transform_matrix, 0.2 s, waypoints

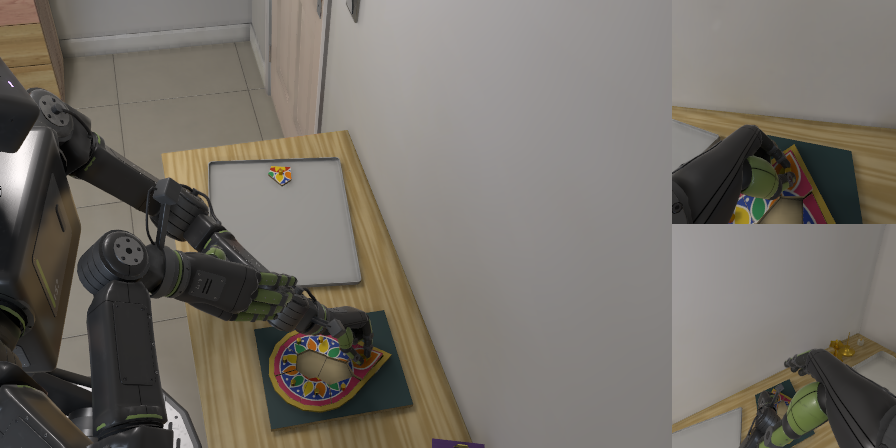R 388 -75 448, 33 66 -68, 87 -50 -6, 96, tips 15 -12 123, 21 106 124, 4 106 125, -13 107 122, -28 104 102. L 598 6 41, 34 -36 -87, -74 -67 -1, 0, tips 16 -37 125, 16 -58 126, 7 -44 64, -10 -42 58, -22 -42 52. Base. Camera 390 -673 1264, 12 63 -77, 99 -9 8
right matrix: 0.378 0.867 0.326 0.388 0.570 -0.495 0.655 -0.075 0.729 -0.062 -0.682 0.448; gripper: 0.096; thumb: 0.015 -0.012 0.123; index: 0.021 0.106 0.124; middle: 0.004 0.106 0.125; ring: -0.013 0.107 0.122; little: -0.028 0.104 0.102
left matrix: 0.583 -0.738 0.340 0.598 -0.644 -0.675 -0.361 0.006 0.496 -0.009 -0.868 0.041; gripper: 0.000; thumb: 0.016 -0.037 0.125; index: 0.016 -0.058 0.126; middle: 0.007 -0.044 0.064; ring: -0.010 -0.042 0.058; little: -0.022 -0.042 0.052
base: 0.000 0.000 0.000

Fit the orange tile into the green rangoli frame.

right matrix: 0.378 0.867 0.326 0.388 0.572 -0.495 0.654 -0.075 0.728 -0.060 -0.683 0.449
left matrix: 0.582 -0.738 0.341 0.599 -0.644 -0.675 -0.361 0.006 0.497 -0.009 -0.868 0.047; thumb: 0.017 -0.045 0.123; index: 0.017 -0.050 0.123; ring: -0.011 -0.042 0.057; little: -0.021 -0.041 0.053
